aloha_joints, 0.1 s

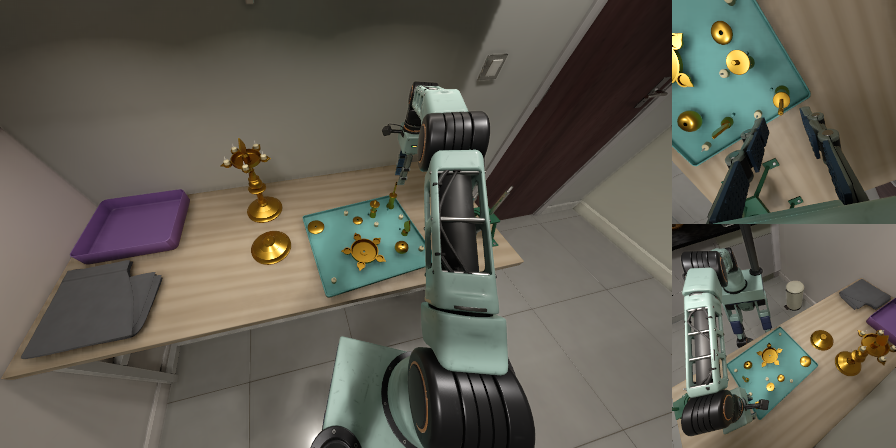R joints -8 60 -8 46 7 74 79, 701 55 955, 0 0 -100, 98 21 0, 46. Torso joints 374. Base. Camera -6 151 1503, 61 13 -78, 21 -98 0
[-0.137, 1.047, -0.140, 0.809, 0.124, 1.294, 1.388, 0.33, 0.374, 0.000, 0.000, 0.000]

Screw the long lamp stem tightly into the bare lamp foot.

[-0.137, 1.051, -0.140, 0.812, 0.125, 1.289, 1.388, 0.33, 0.373, 0.000, 0.000, 0.000]
